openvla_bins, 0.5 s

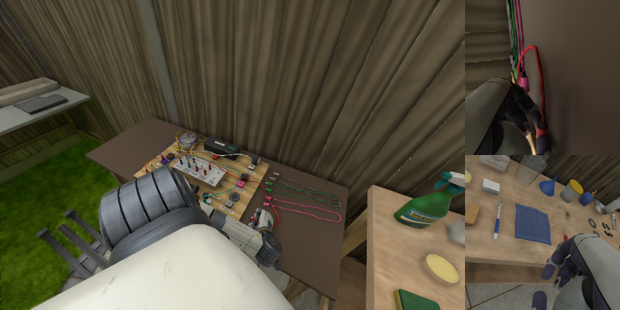R 538 468 24, 0 73 68, 85 -36 38, 6, tips 18 32 106, 18 62 108, 7 44 74, -10 40 66, -22 39 59. L 95 287 795, -52 9 85, -72 48 -49, 4, tips 17 -34 106, 18 -62 108, 6 -44 74, -10 -40 66, -21 -39 59. Base. Head 58 43. Camera 1558, 0 -73 -69

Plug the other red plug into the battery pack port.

128 128 128 128 128 128 18 128 128 128 128 128 128 128 128 128 128 128 128 128 128 128 128 128 128 128 128 128 0 128 127 126 128 131 126 128 128 128 128 128 128 128 128 128 128 128 128 128 128
